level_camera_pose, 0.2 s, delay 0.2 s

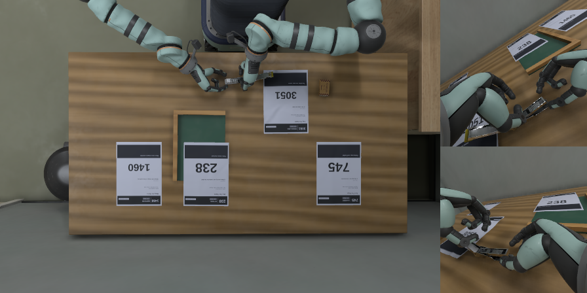R 36 1287 204, 86 51 9, 10 1 -99, 13, tips 13 21 104, 13 58 105, 5 37 62. L 89 1259 207, -25 97 -3, -11 0 99, 6, tips 15 -26 91, 15 -53 92, 5 -36 62. Base. Camera 1313, 2 100 -1, 100 -2 0
R509822301586551509510501401013t500500500i500500500m500500500 L522815302475597497489500599006t500500500i500500500m500500500 B500500500

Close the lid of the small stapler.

R511823301586550508509500400014 L523814302475597497489500599006
